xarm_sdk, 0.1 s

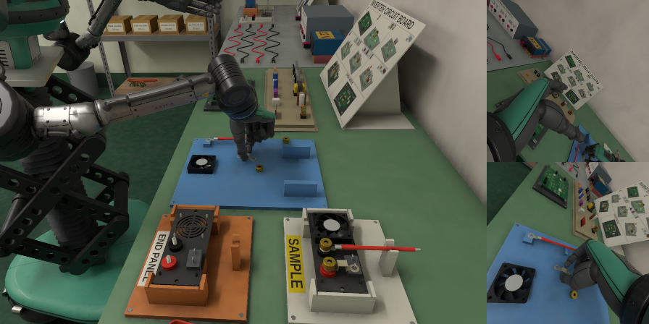R 465 -339 19, 0 0 -100, 61 79 0, 6, tips 15 32 125, 16 61 126, 6 44 74, -10 40 66, -21 39 60. L 448 10 267, 41 -88 -21, -88 -45 13, 96, tips 15 12 123, 21 -106 124, 4 -106 125, -13 -107 122, -28 -104 102. Camera 301 -926 399, 21 80 -56, 96 -27 -3
right.set_servo_cartesian([464.8, -339.0, 18.6, -179.9, 0.0, 142.2])
right.set_gripper_position(54)
right.move_thumb(15.1, 31.5, 124.6)
right.move_index(15.5, 61.3, 125.7)
right.move_middle(5.7, 43.8, 74.4)
right.move_ring(-9.8, 40.3, 65.9)
right.move_little(-21.4, 38.8, 60.0)
left.set_servo_cartesian([447.7, 10.1, 267.3, 147.8, -75.4, -31.9])
left.set_gripper_position(850)
left.move_thumb(15.0, 12.0, 123.1)
left.move_index(21.1, -105.6, 124.2)
left.move_middle(4.0, -106.2, 125.3)
left.move_ring(-12.6, -106.9, 121.5)
left.move_little(-28.1, -104.4, 102.2)

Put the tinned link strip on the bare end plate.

right.set_servo_cartesian([463.9, -338.8, 15.6, -179.9, 0.1, 142.2])
right.set_gripper_position(49)
right.move_thumb(15.2, 31.6, 124.6)
right.move_index(15.3, 61.7, 125.7)
right.move_middle(5.6, 43.7, 74.4)
right.move_ring(-9.9, 40.5, 65.5)
right.move_little(-20.8, 39.1, 59.7)
left.set_servo_cartesian([447.5, 10.1, 267.5, 147.9, -75.4, -32.0])
